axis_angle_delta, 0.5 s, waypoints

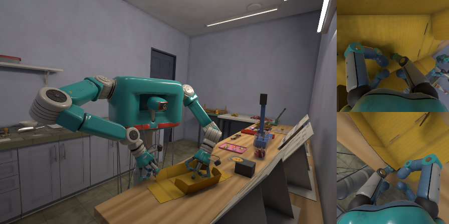R 331 -106 27, 23 50 -83, 16 -86 -48, 6, tips 0 0 123, 20 0 91, 0 19 91, -20 0 91. L 405 55 14, 0 -51 -86, 69 -62 37, 6, tips 0 0 123, 19 0 91, 0 -19 91, -19 0 91. Base. Camera 909 -446 399, -82 56 -13, 55 83 5

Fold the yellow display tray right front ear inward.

right position: 4.7 3.1 1.2; rotation: -0.25 0.73 -0.64 14.1; gripper: 0.7; thumb: 0.0 -0.1 0.0; index: 0.0 0.0 0.0; middle: 0.0 0.0 0.0; ring: 0.0 0.0 0.0
left position: 0.0 0.3 -1.1; rotation: 0.83 0.55 0.14 1.2; gripper: 0.6; thumb: 0.0 0.1 0.1; index: 0.0 0.0 0.0; middle: 0.0 0.0 0.0; ring: 0.0 0.0 0.0
base: 0.0 0.0 0.0
